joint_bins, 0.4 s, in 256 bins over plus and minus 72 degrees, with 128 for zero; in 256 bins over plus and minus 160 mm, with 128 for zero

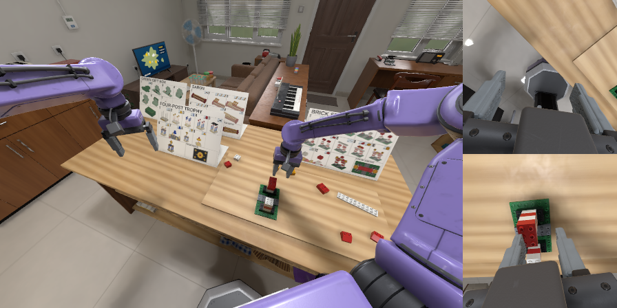R joints 152 32 5 111 -27 -57 62, 469 -323 161, 0 0 -100, -45 -89 0, 45. L joints 149 8 21 77 9 -90 45, 560 178 334, 0 0 -100, 0 -100 0, 94. Torso joints 713. Base. Camera 129 -20 672, 69 -18 -70, -25 -97 0

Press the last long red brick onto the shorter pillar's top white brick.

139 153 111 122 112 119 92 121 128 128 128 128 128 128 128 255 128 128 128 128
